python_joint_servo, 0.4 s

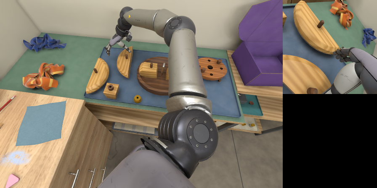R joints 110 51 44 58 143 59 123, 566 -343 108, -18 -7 -98, 70 69 -17, 81, tips 12 -22 97, 18 100 98, 3 101 99, -11 101 96. Torso joints 752. Base. Head -45 61. Camera 97 -49 607, 34 -34 -87, -71 -70 0
arm.servo_j([1.925, 0.899, 0.769, 1.009, 2.503, 1.030, 2.152])
arm.gripper.move(0.081)
arm.move_thumb(0.012, -0.022, 0.097)
arm.move_index(0.018, 0.100, 0.098)
arm.move_middle(0.003, 0.101, 0.099)
arm.move_ring(-0.011, 0.101, 0.096)
torso.move(0.752)
base.move(0.000, 0.000, 0.000)
head.move(-0.789, 1.061)

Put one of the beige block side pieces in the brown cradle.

arm.servo_j([1.805, 0.915, 0.785, 1.014, 2.529, 0.940, 2.079])
arm.move_middle(0.003, 0.100, 0.099)
arm.move_ring(-0.011, 0.101, 0.095)
head.move(-0.787, 1.061)
